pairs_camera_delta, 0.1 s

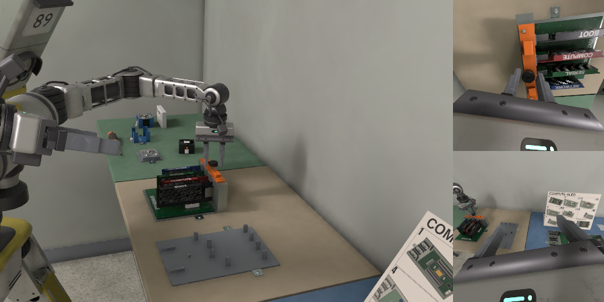R -190 -13 666, 84 14 53, 52 13 -85, 110. L -39 33 1360, -5 93 38, -100 -3 -4, 32. Base. Camera 665, 5 -93 -38

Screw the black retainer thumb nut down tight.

L: position x=+0 y=+0 z=+0 rotation rx=+1.3 ry=-24.9 rz=-10.2
